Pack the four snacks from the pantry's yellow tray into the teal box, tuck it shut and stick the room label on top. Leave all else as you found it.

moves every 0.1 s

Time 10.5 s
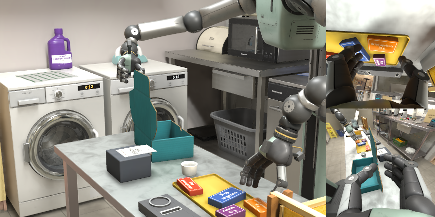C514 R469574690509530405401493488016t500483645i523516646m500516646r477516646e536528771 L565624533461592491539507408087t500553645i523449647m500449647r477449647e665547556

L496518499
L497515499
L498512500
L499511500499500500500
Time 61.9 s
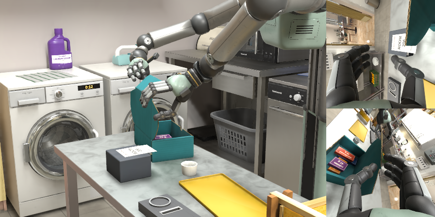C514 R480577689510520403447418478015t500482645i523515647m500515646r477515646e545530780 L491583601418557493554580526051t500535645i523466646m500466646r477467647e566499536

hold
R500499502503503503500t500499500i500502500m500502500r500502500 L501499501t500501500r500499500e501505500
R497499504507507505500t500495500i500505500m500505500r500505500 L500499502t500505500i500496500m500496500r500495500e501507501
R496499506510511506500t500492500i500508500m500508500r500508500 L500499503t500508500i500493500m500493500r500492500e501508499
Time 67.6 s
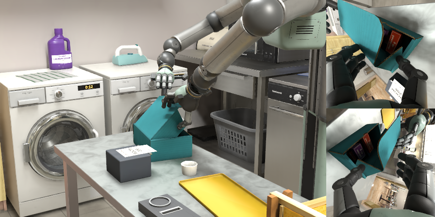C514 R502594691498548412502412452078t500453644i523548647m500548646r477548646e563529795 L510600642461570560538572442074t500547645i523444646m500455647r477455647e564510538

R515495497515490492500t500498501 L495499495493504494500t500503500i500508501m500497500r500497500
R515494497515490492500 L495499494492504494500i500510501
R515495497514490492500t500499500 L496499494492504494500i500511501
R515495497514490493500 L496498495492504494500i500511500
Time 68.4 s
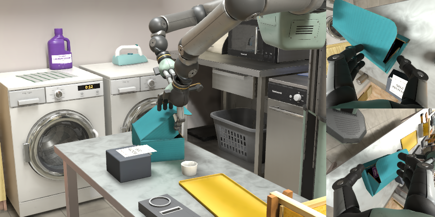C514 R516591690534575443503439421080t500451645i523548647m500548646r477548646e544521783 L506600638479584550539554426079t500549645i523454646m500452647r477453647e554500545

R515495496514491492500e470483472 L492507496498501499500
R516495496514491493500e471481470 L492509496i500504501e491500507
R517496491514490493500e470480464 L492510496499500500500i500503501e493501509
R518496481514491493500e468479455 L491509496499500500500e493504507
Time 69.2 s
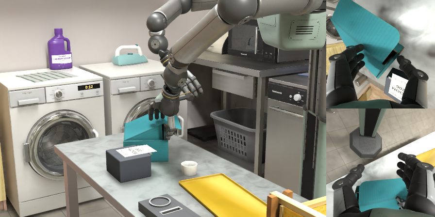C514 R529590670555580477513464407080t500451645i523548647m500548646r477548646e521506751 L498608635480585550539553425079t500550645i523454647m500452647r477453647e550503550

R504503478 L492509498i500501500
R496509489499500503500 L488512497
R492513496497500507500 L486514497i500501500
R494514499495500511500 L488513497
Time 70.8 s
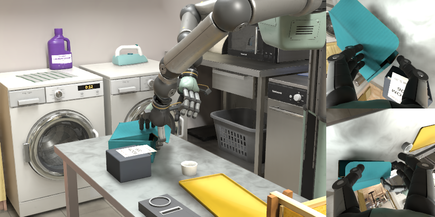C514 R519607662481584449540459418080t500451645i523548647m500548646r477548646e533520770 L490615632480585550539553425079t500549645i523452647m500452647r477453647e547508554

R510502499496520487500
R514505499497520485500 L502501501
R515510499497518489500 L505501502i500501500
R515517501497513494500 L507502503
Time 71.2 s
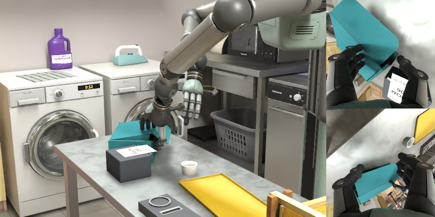C514 R525610661483585450507451413080t500451645i523548647m500548646r477548646e535525770 L491616633480585550539553425079t500549645i523452647m500452647r477453647e547508554

R512516502498508498500 L507502503
R507509502499504500500
L502500500i500501500
Li500500499
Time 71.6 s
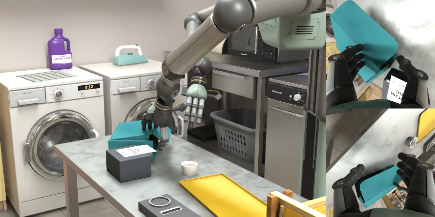C514 R527614662481585450502449414080t500451645i523548647m500548646r477548646e537530771 L493616633480585549539553425080t500549645i523452647m500452646r477453647e548508553

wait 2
Li500499500
R500499499
hold
Lm500502500
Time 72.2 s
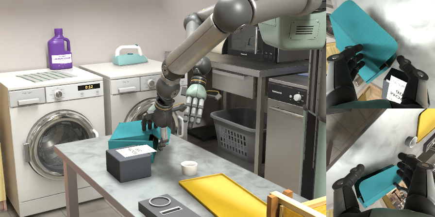C514 R527614662481584450502449414080t500451645i523548647m500548646r477548646e537530771 L493616633480585549539553425080t500549645i523452646m500451646r477453647e548508553

hold
hold
R501494505501498497500 L505500502500499500500
R501489510502495493500 L510501504500497500500
R501485515503492489500e492476502 L517501506500495500500m500502501e503502497
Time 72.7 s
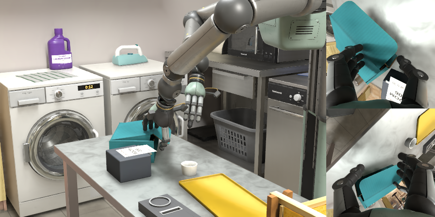C514 R527612664487586451503451413080t500451645i523548647m500548646r477548646e536527772 L494617634479585549540553426080t500549645i523452646m500451646r477453647e548509553

R501482518504491487500 L523501508500492500500e504502496
R501480519505491487500 L528501510500490500500
R502481519505491487500 L531501511500490500500
R502480519505491486500 L533501513500489500500m500503500
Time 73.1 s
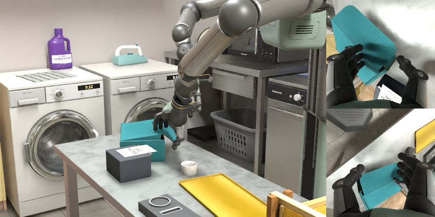C514 R528604672510589456505455411080t500451645i523548647m500548646r477548646e534516773 L505617638473585546550553432080t500549645i523452646m500451647r477452647e551511550

R501480518505491486500 L532501514500489500500
R501481517505490486500 L531501513500489500500e500509502
R501481518505490486500 L529501512500490500500m500500499
R502481518505491487500 L524501511500492500500m500499499
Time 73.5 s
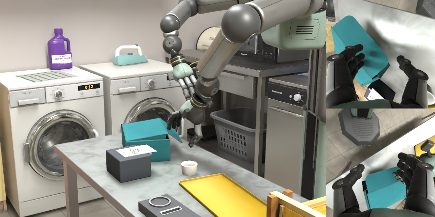C514 R528596680534587465509460409080t500451645i523548647m500548646r477548646e530509770 L518618643466585541561553441078t500549645i523452646m500454647r477451646e552515549

R502482516504491488500 L518500509500494500500
R502486513503493490500e491487487 L512500506500496500500m500499500
R501491509503495493500e492488487 L506498503500497500500
R501495505502498496500e496492492 L502491501
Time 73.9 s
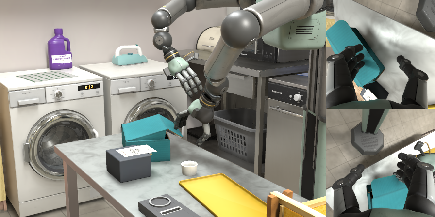C514 R529589686550582474513463408080t500451645i523548647m500548646r477548646e527503766 L524618646463585538565553446079t500549645i523452646m500453646r477452647e552518551

L499483499
L496476498
L494471498e497478498
L490468497
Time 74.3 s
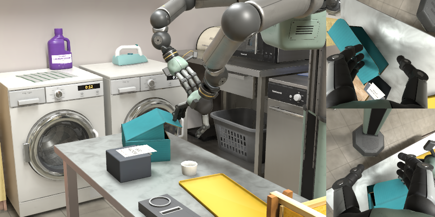C514 R529589686551582474513463408080t500451645i523548647m500548646r477548646e527503765 L522609645463585538566553446079t500549645i523452646m500452646r477452647e552512549

L488468496
L487472495499500500500
L486474495
L489481496
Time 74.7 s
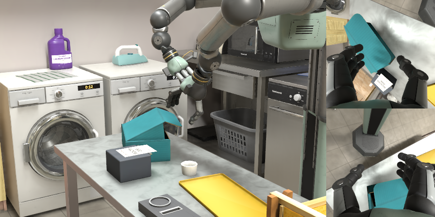C514 R529589686551582474513463408080t500451645i523548647m500548646r477548646e527503765 L517597644463585538565553446079t500549645i523452646m500452646r477452647e552503547

L493487497
L497493499
hold
hold
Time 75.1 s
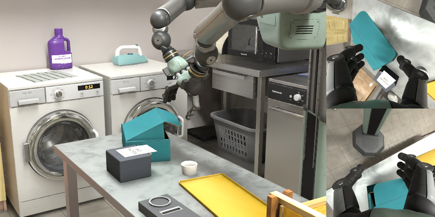C514 R529589686551582474513463408080t500451645i523548647m500548646r477548646e527503765 L514593643463585538565553446079t500549645i523452646m500452646r477452647e552501547

hold
R502502498499500502500 L487497501501506501500e499494501
R504505495499500504500 L472496503501513501500
R505506494499500505500 L461498505500518502500
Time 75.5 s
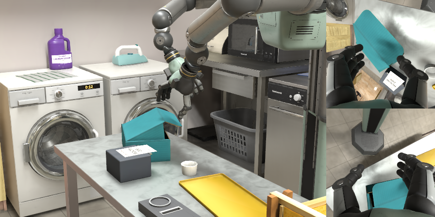C514 R530590685548584474514463408080t500451645i523548647m500548646r477548646e527503766 L506592644467584543557554438079t500549645i523452646m500452646r477452647e552499548

R505507494498500505500 L455501507499520503500
R505509493497500506500e500504502 L453506509498521504500e480500524
R506510492497500507500e502506503 L455512512498521505500e477502532
R507510491497500508500 L455517513497520507500
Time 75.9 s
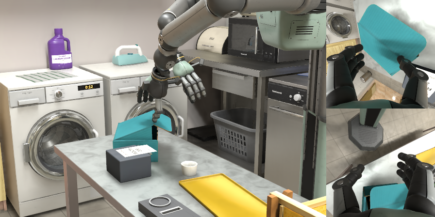C514 R531595681540587470518461410080t500451645i523548647m500548646r477548646e528505767 L485595648476584549532555422080t500550645i523452646m500452646r477452647e544499557

R507510490497501509500 L456520514497520508500
R506511491497501509500 L457521514496519507500
R506511490497500508500 L458521513496518507500t500500499
R507511490497500508500 L464524511497516507500
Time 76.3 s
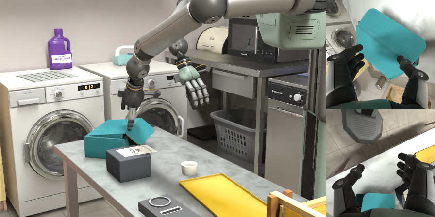C514 R534600677529590467522460411080t500451645i523548647m500548646r477548646e529509769 L467605654482585550502552414079t500549645i523452646m500452646r477452647e534504576

R507511490497501508500 L473527508498512505500
R507510491498501508500 L487524504499506503500
R507510490498500508500 L499525501500502501500e498517517
R505511490497500507500 L505523501501500499500
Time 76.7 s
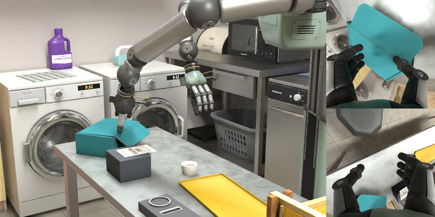C514 R537604672518591463527460413080t500451645i523548647m500548646r477548646e530513768 L461611655482585549492549413067t500537642i523452646m500452646r477452647e531509587

R503512491497500507500 L508520503502499496500
R500507495 L509518505503499495500t500516503
Lt500519503
Lt500521504
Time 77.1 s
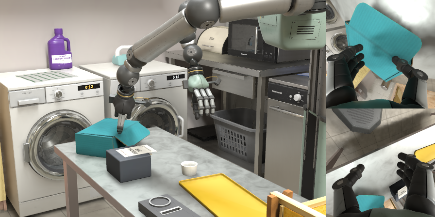C514 R537607670513591461529459413080t500451645i523548647m500548646r477548646e530516768 L461611655482586548494548412066t500536641i523452646m500452646r477452647e530508588

R500500501 L500500501500500500500t500523503
Lt500525503
Lt500525501
Lt500522500
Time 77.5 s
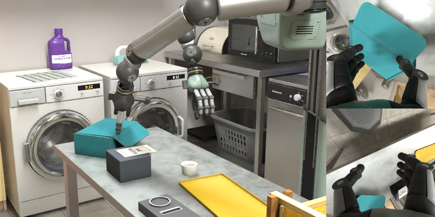C514 R537607671513591461529459413080t500451645i523548647m500548646r477548646e531516768 L460609656482586547492546412078t500548645i523452646m500452646r477452647e530507588

Lt500521499
hold
R501500502 L503504494
R502499508500500501500 L503495494t500519497
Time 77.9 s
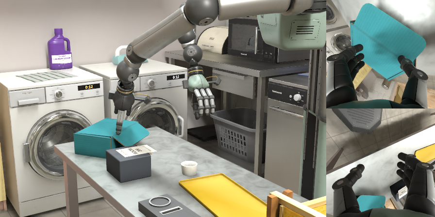C514 R537607672513591461529459413080t500451645i523548647m500548646r477548646e531516769 L461609655482587547493546412088t500558646i523452646m500452646r477452647e530506588

R503499513 L500486497
R505498515500500502500 L496478505t500500499
R507498518499500502500 L494483513t500494500
R507499520499500502500 L490492522t500491501
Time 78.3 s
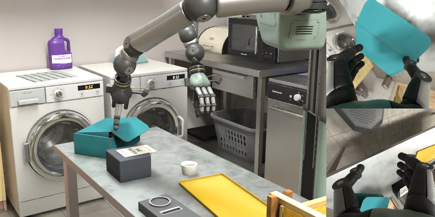C514 R539607679511591460530459414080t500451645i523548647m500548646r477548646e535516776 L458602659483586548494548413092t500562644i523452646m500452646r477452647e530503588

R505500520500500502500 L491505520t500489501
R504500516500500502500 L497519510t500489501
R504500512 L502524501
R504499509500500501500 L503520498t500493500
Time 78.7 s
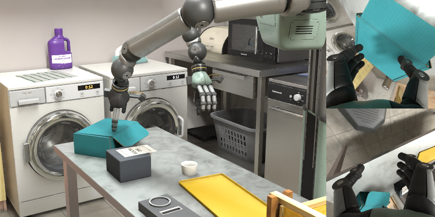C514 R540607686508591460531460414080t500451645i523548647m500548646r477548646e541515783 L455608663482586548494547412079t500549645i523452646m500452646r477452647e529509596

R503499506 L504515499t500496500
hold
Lt500503501
Lt500505501
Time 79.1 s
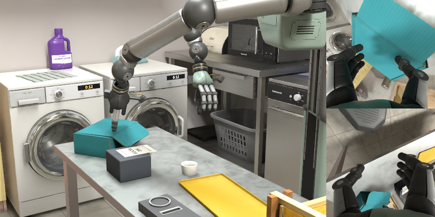C514 R541607687508591460531460414080t500451645i523548647m500548646r477548646e543514785 L455609662482587546494546411074t500544644i523452646m500452646r477452647e529509597

Lt500506501
L505510503t500507501
Lt500508502
Lt500509502
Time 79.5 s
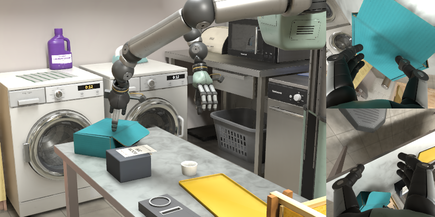C514 R541607687508591460531460414080t500451645i523548647m500548646r477548646e543514785 L455609662482587546494545411075t500545644i523452646m500452646r477452647e529509597

Lt500510502
Lt500511501
Lt500511501
Lt500511500
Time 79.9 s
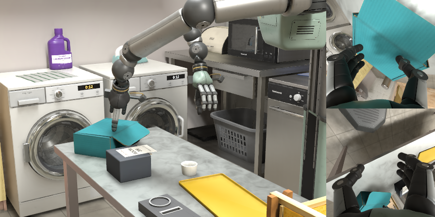C514 R541607687508591460531460414080t500451645i523548647m500548646r477548646e543514785 L455609663482587546494545411076t500546645i523452646m500452646r477452647e529509598

Lt500512500
Lt500512500
Lt500513500
hold
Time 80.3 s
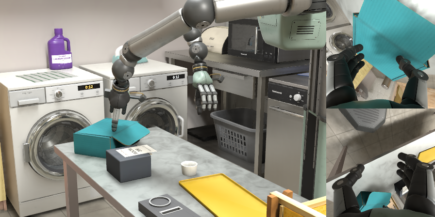C514 R541607687508591460531460414080t500451645i523548647m500548646r477548646e543514785 L455608663482587546494545411077t500547645i523452646m500452646r477452647e529509598

Lt500513500
Lt500514500
hold
Lt500514500
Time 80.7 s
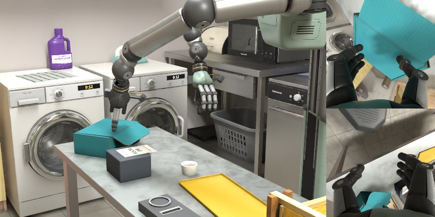C514 R541607687508591460531460414080t500451645i523548647m500548646r477548646e543514785 L456608663482587546494545411078t500548645i523452646m500452646r477452647e529509598

hold
R500500502 L504510500t500514499
R500499508 L504505500t500514499
R501499512 L506502499503499499500t500514499
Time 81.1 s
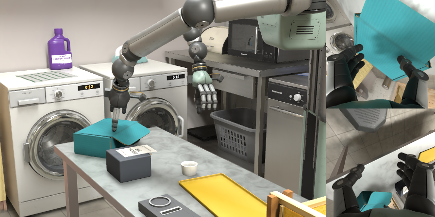C514 R540607689508591460531460414080t500451645i523548647m500548646r477548646e544514786 L456608664482587546493546411081t500551645i523452646m500452646r477452647e529509598

R502498514 L510503499503497499500e501500490
R503498515 L517504498502495499500t500511499
R503497517e514493514 L525505499502492499500t500509499
R502498517e514492514 L532507501502489499500t500506499
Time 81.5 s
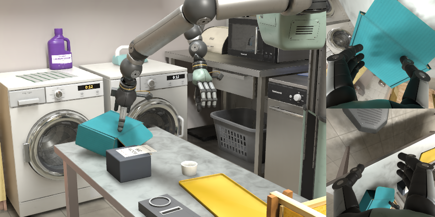C514 R541606697508591460531459414080t500451645i523548647m500548646r477548646e550512792 L462607663477587545501546411087t500558645i523452646m500452646r477452647e529506591

R501499514e511495510 L535507503503488499500t500503499
R501499512500500500500e510497508 L537504503503486499500t500500499
R501499510e508496507 L537500502502485500500t500494500
R502499506 L538498502501485500500t500492501
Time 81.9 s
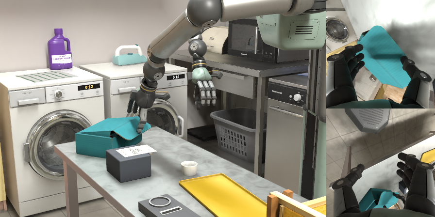C514 R541606702508591460531459414080t500451645i523548647m500548646r477548646e555510796 L477609665469586541520548414086t500557644i523452646m500452646r477452647e532507581

R502499502 L539499501501485500500t500492501
L537499501501486500500
L537499501500486500500e502505497
L536500501500486500500t500498500e500504502
